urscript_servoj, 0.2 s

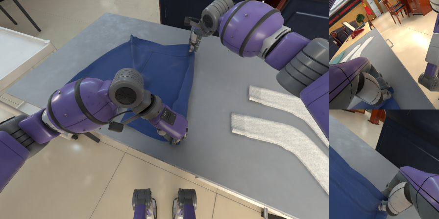R joints 106 24 -75 59 -127 55 -134, 731 -122 803, 1 14 -99, 100 -7 0, 0, tips 13 38 124, 22 49 125, 3 48 126, -12 47 122. L joints 74 34 -62 126 77 -74 -34, 308 -25 780, -3 -6 -100, 35 93 -7, 0, tips 18 -41 123, 22 -53 127, 4 -48 124, -12 -47 121. Torso joints 327. Base. Head 0 60. Camera 180 0 1190, 50 0 -87, 0 -100 0
servoj([1.8425, 0.4178, -1.3032, 1.0372, -2.2231, 0.9658, -2.3315]) # right
rq_move(255) # right
set_thumb([0.013, 0.038, 0.124]) # right
set_index([0.022, 0.049, 0.125]) # right
set_middle([0.003, 0.048, 0.126]) # right
set_ring([-0.012, 0.047, 0.122]) # right
servoj([1.2855, 0.5850, -1.0783, 2.1911, 1.3509, -1.2974, -0.5965]) # left
rq_move(255) # left
set_thumb([0.018, -0.041, 0.123]) # left
set_index([0.022, -0.053, 0.127]) # left
set_middle([0.004, -0.048, 0.124]) # left
set_ring([-0.012, -0.047, 0.121]) # left
set_torso([0.327])
set_base([0.000, 0.000, 0.0000])
set_head([-0.0011, 1.0493])

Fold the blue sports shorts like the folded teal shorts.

servoj([1.8486, 0.4136, -1.3025, 1.0347, -2.2209, 0.9714, -2.3322]) # right
rq_move(254) # right
set_thumb([0.022, 0.082, 0.097]) # right
set_index([0.017, 0.021, 0.110]) # right
set_middle([0.006, 0.034, 0.117]) # right
set_ring([-0.012, 0.048, 0.122]) # right
servoj([1.3006, 0.5909, -1.0642, 2.2044, 1.3713, -1.3098, -0.5832]) # left
set_thumb([0.022, -0.081, 0.098]) # left
set_index([0.017, -0.022, 0.110]) # left
set_middle([0.005, -0.036, 0.118]) # left
set_ring([-0.012, -0.047, 0.122]) # left
set_base([0.000, 0.000, 0.0001])
set_head([-0.0012, 1.0468])
